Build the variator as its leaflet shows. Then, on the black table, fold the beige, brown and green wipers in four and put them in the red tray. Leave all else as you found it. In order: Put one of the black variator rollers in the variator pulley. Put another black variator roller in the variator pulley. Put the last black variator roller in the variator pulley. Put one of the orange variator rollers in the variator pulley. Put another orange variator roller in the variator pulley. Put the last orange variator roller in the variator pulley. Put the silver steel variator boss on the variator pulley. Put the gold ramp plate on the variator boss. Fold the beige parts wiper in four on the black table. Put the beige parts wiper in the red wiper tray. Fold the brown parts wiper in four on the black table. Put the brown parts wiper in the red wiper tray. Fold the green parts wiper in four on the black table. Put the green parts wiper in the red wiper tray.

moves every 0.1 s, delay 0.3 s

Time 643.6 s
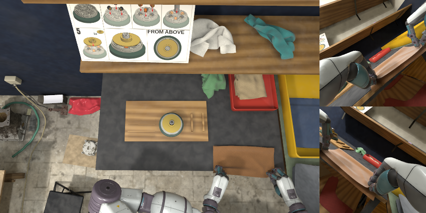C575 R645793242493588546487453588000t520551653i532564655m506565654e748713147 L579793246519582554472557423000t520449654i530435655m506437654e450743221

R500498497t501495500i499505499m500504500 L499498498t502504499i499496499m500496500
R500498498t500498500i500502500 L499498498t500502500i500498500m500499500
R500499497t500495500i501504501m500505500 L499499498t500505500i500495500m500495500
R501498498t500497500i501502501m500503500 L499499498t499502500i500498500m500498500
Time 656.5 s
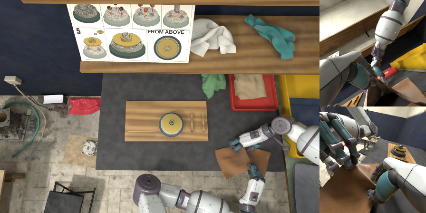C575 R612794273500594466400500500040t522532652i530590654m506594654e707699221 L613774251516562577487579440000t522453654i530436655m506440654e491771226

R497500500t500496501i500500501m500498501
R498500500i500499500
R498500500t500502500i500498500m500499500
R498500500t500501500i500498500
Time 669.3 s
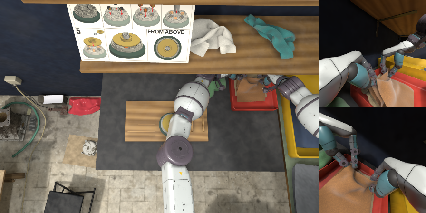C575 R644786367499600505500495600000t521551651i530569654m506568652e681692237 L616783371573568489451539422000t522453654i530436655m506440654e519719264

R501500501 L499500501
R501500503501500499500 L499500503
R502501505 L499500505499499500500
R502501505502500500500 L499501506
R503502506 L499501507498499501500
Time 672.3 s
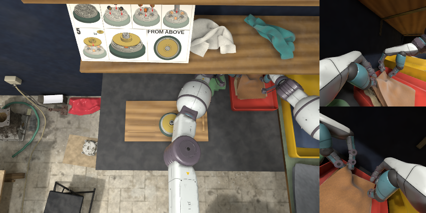C575 R645786375500597523500477597028t521534653i530582654m506582654e680694238 L616784375572568489453537420000t521451653i530433655m506434654e526720264

R499484498509500501500e520506488 L499500499t500510500i500491500m500491500
R500483497509500500500e521510488 L495500500
R499485497508500500500e518509488 L492500499501501500500
R498488496506499500500t500498500i500502500m500502500 L489498499502501501500t500501500m500499500
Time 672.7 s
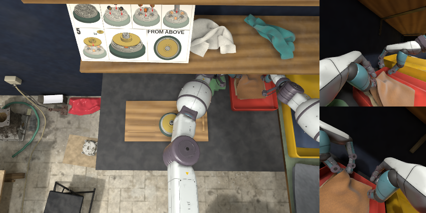C575 R645781376500595533500467595032t521532653i530584654m506584654e685695235 L617784375572568489453537420006t521455653i530428654m506428654e525720264

R498490493504499500500t500496500i500503500m500503500 L488497500t500503500i500497500m500497500
R497493488503499500500i500503500 L488497500502500501500t500504500i500496500m500496500
R495493481503499501500 L489495499503500501500m500497500
R494491476503498501500e522500486 L490490500504500501500
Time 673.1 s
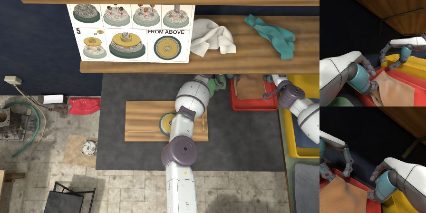C575 R645775375500590543500457590033t521531653i530585654m506585654e693697231 L614784375572569490452538420020t521462653i530422654m506422655e523719264

R492489474503498500500 L490486500504499502500
R490489474503498500500 L490484499504499502500t501502500i500498500m500498500
R489493475503498500500 L488482497505498502500t501503500i500497500m500496500
R489496477503498500500t500498500i500502500m500502500 L486482494506498501500t500503500
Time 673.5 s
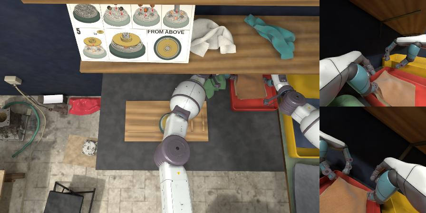C575 R643771368499589546499454589039t521528653i530588654m506588654e700699226 L609782375571570492452540422027t521466653i530418654m506418655e515717264

R488498478503498500500t500496500i500504500m500504500e512504489 L485479489507497502500
R487500478 L481479482507497502500
R485501478502499500500 L479477477507497502500
R483502477502499501500 L477479475507496502500t500502500i500498500m500498500
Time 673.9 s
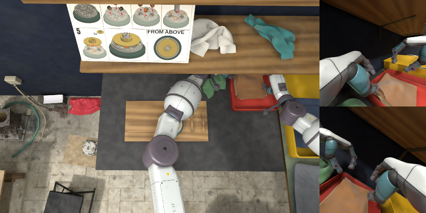C575 R639768358498586551496449586040t521528653i530588654m506588654e708700220 L605775374569572499453544424032t522468653i530415654m506415655e503711263

R480502478502499501500e505508495 L476481475505494501500t500503500i500497500
R479502479502499500500e502506497 L475484475503492501500m500498500
R478503481502500500500e499506500 L472486475501490500500
R478502483502500500500 L470484476501489500500
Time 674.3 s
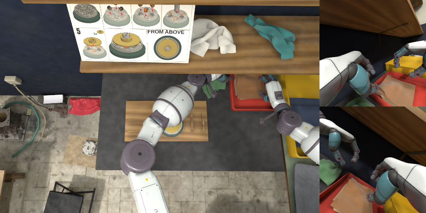C575 R633768350497585553495447584047t521524653i530592654m505592654e711703217 L596766366566574511455550426034t521469653i530415654m506414655e483706258

R477504485502500500500 L468488474501488501500
R477504488502499500500t501499500i500501500m500501500 L468487473502488501500
R478504493502499500500 L468490471501488500500
R480504498502499500500e490508507 L468491472501488500500
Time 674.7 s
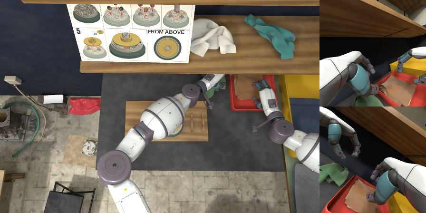C575 R625768342496583556495444583047t521524653i530592654m505592654e711706216 L585760356563575522465552422039t521472653i530412654m506412655e464705248

R480504501502500500500t500499500e488507508 L469492472501488500500
R482506503503500500500e487508508 L471495471501488501500t500501500i500499500m500499500
R481507503 L475497470501488502500
R481508504502500500500 L479499470500487503500
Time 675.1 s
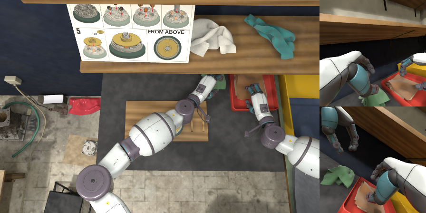C575 R616770338496581558494442581048t522524653i530593654m505593654e708710218 L572755346557574534479554418039t521472653i530412654m506412655e448707236

R481508505502500501500 L481500470498487504500t500501500m500499500
R481509506503500501500e484512509 L482502469497486505500e488493488
R481510507503500500500 L483502469497486506500e490491491
R480510508 L485503469497487506500
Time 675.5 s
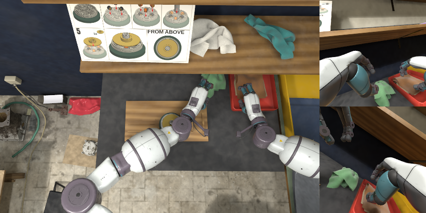C575 R608772340496580560494439579049t522523653i530593654m505593654e703713221 L561753334549575545493554416041t521473653i530411654m506411655e438708225

R481511509502500500500 L488503475497489505500
R481513510503500500500 L492504481497492504500
R480514512503500500500e478514509 L496503489498495503500
R481513514e477511509 L498503495499497502500
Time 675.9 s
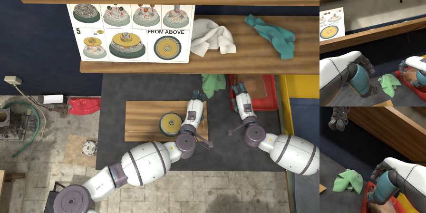C575 R599776343495577563494437577049t522523653i530593654m505593654e694719226 L552754320533580550507551414042t521473653i530411654m506411655e433706220

R484510512502500500500e480509508 L500502498
R488507509
R494505506
R496502503501500501500
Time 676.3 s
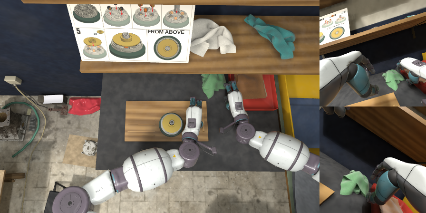C575 R593781348495576565494435575049t521523653i530593654m505593654e687723228 L550755316527582551511550414042t521473653i530411654m506411655e433706220

R499501501
hold
hold
hold
